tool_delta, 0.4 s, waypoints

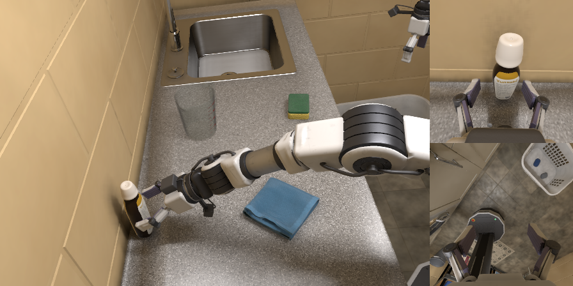R 558 705 1073, 0 100 0, 70 0 72, 96. L -246 702 531, -88 48 1, 1 0 100, 80. Camera 803, -8 69 72, 99 11 0

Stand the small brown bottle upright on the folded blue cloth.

R499501500 L504502535500500500464
